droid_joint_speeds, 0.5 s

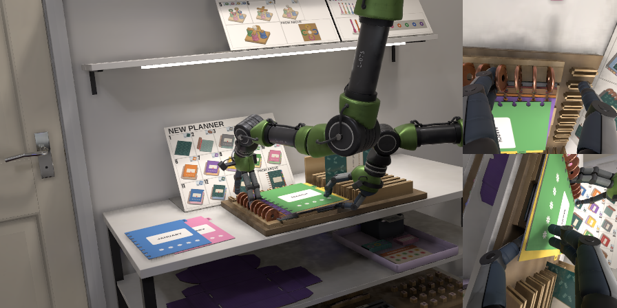R joints -58 -7 95 -7 -73 25, 379 150 835, 69 48 -55, 45 31 84, 25, tips 0 -21 145, 12 21 147, -12 21 146. L joints 18 7 87 18 -55 153, 569 345 836, 4 -1 -100, 100 -8 4, 126, tips 0 72 145, 12 -71 147, -12 -72 147. Torso joints 697. Base. Camera -796 1016 1295, 89 -41 -21, -43 -90 -8

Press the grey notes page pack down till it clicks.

[-0.06, -0.08, 0.09, -0.02, -0.02, 0.06, 0.79, 0.000, 0.000, 0.000, 0.000, 0.000, 0.000, 0.000, 0.000, 0.000, 0.00, 0.00, 0.00, 0.00, 0.00, 0.00, 0.00, 0.000, 0.000, 0.000, 0.000, 0.000, 0.000, 0.000, 0.000, 0.000, 0.000, 0.000, 0.000, 0.000]
